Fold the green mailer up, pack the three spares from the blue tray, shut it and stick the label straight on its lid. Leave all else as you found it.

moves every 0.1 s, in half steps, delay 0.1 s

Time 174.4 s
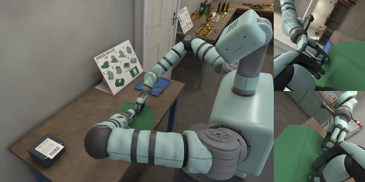C536 R503675447489599490440485421008t513529604i518550606m504550605e573590492 L489673429497589546456540420029t510485605i518443606m504443605e474600332

L408500519513492541500t503491500
L402520518512494542500t504485500
L401526519512494542500t504486499
L421530514510494535500t502492499
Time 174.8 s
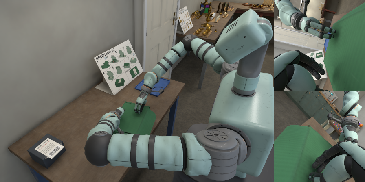C536 R503675446488599490440485421009t513528604i518550606m504550605e573590492 L470673434471580553449534421031t510487605i518443606m504443605e474606331

L453534506506494524500t501496499
L481534499505496513500
L501534497
R498488497499500494500 L507526496
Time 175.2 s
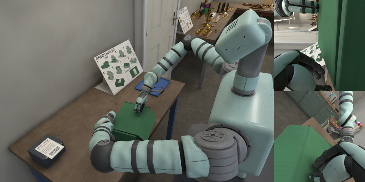C536 R503675446488599490440485421009t513528604i518550606m504550605e573590492 L458680436456570556445528421022t512478604i518443606m504443605e477618332

R493466495495500482500 L505512497
R490446494491500475500
R489438492490500474500
R491434489490500474500
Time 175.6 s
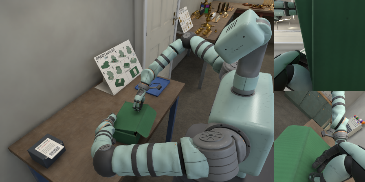C536 R502669446499599486439489422009t512529604i518550606m504550605e570584489 L458684436455570556446528421022t512478604i518443606m504443605e478622331

R496428484490500474500
R503424480492500473500
R504422475493500474500
R517434465491500475500
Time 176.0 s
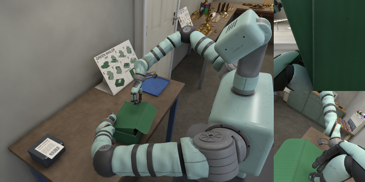C536 R501654442519596479437496422009t512529604i518550606m504550605e566575484 L458684436455570556446528421022t512478604i518443606m504443605e478622331

R537456452491500475500
R555476442492500477500
R567490435492500477500
R565506443492500482500
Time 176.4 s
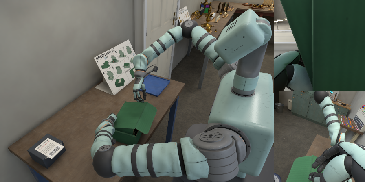C536 R509643432536589473437502423009t512529604i518550606m504550605e566567481 L458684436455570556446528421022t512478604i518443606m504443605e478622331

R550526463494500490500
R532530480
R514516492
hold
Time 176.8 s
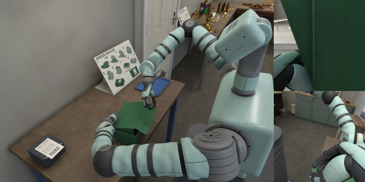C536 R520648424544585470437505423009t512529604i518550606m504550605e567568482 L458684436455570556446528421022t512478604i518443606m504443605e478622331

hold
R503496498
hold
hold
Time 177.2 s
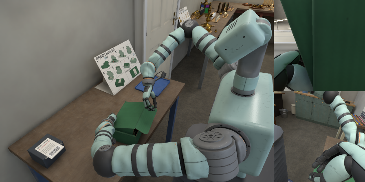C536 R520648423544585470437505422009t512529604i518550606m504550605e567568482 L458684436455570556446528421022t512478604i518443606m504443605e478622331

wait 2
R503498496 L503496498
hold
L503498498
R502496499
hold
R504502500502500503500
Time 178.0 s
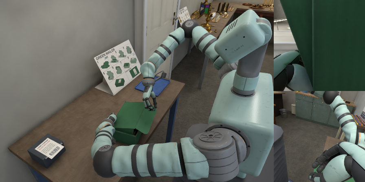C536 R520648423544585470437505422009t512529604i518550606m504550605e567568482 L458684435455570556446528421022t512478604i518443606m504443605e478622331

R518526495510500526500
R531550490519500551500
R537558489523500563500
R537560489524500564500
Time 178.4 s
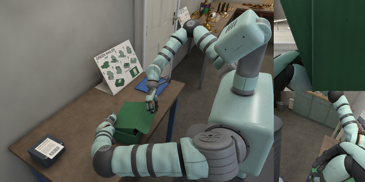C536 R523655423527594477437499423009t512529604i518550606m504550605e570568484 L458684435455570556446528421022t512478604i518443606m504443605e478622331

R531562490524500564500 Lt501500501
R523564492522500564500
R508570498521500559500
R495568503519500551500e488614520
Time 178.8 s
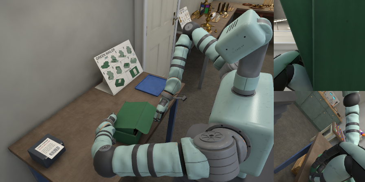C536 R528669421480598493441482421009t512529604i518550606m504550605e569574486 L458684435455570556446528421022t513478605i518443606m504443605e478622331

R485546506513500536500e507594521
R480520509507500521500e515556515
R479498507503500510500e511518508 Lt500499499
R478484505e509498504
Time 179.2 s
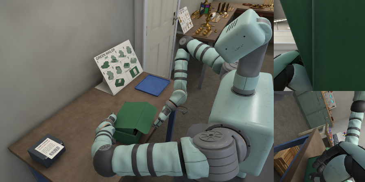C536 R524680423454589503448475419009t512529604i518550606m504550605e568592489 L458684436455570556446528421022t513478605i518443606m504443605e478622331

R476480506e505488502
R474482507498500497500
R471486509498500492500 Lt500501500
R471490509497500490500
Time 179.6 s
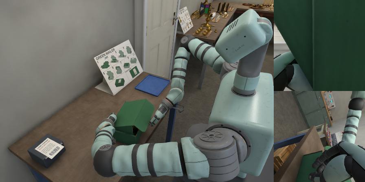C536 R519677424454589502448475419008t512529604i518550606m504550605e570590490 L458684436455570556446528421021t513477604i518443606m504443605e478622331

R482492505498502492500
Rm499501500 Lt500501500
R499496498500500500500
hold
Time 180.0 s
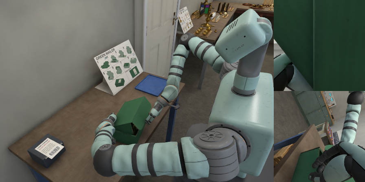C536 R515675426459591501446477419008t512529604i518550606m504549605e569587489 L458684436455570556446528421022t513478604i518443606m504443605e478621332

hold
R489498504499500494500 Li500500499
R476498511496500489500m500502501
R470496512495500487500
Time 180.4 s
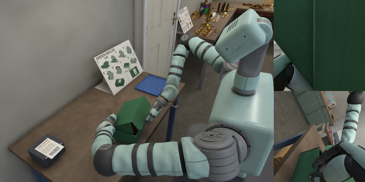C536 R514676426460592501446477419008t512528604i518550606m503549605e568587489 L458684436455570556446528421022t513478604i518444605m504443605e478621332

R473496508496500489500
R476496506497500490500 Lt500499500i500498500
R481496506497500490500 Lt501494499i500502500m500502499
Lt501488497i500506499m500504499
